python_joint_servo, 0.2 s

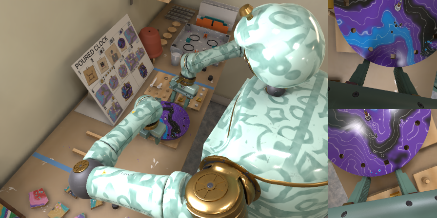R joints 53 63 -72 118 95 -79 -17, 377 -239 44, 1 27 -96, 100 1 1, 52. L joints 71 16 -92 104 90 -92 28, 374 -28 49, 2 -19 -98, -100 -3 -2, 51. Torso joints 335. Base. Camera 79 463 867, 31 -59 -75, -84 -54 9
right.servo_j([0.933, 1.105, -1.259, 2.063, 1.663, -1.387, -0.292])
right.gripper.move(0.052)
left.servo_j([1.242, 0.273, -1.607, 1.820, 1.565, -1.602, 0.497])
left.gripper.move(0.051)
torso.move(0.335)
base.move(0.000, 0.000, 0.000)

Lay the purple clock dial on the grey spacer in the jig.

right.servo_j([0.929, 1.092, -1.259, 2.067, 1.672, -1.373, -0.304])
right.gripper.move(0.051)
left.servo_j([1.233, 0.264, -1.599, 1.819, 1.545, -1.582, 0.501])
left.gripper.move(0.050)
